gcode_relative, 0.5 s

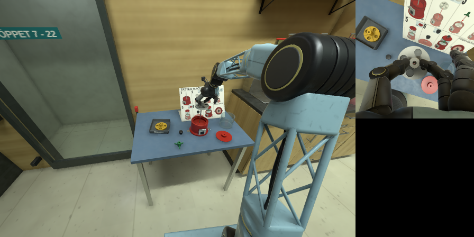R 821 -61 271, 47 14 -87, 35 -94 4, 21, tips 0 -24 175, 30 94 176, 0 20 177, -30 95 176. Base. Head -6 35. Camera 28 195 701, 81 -8 -58, -10 -100 0

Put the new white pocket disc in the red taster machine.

G91 G1 X0.2 Y0.4 Z-24.0 A0.0 B0.0 C0.0 S5.9
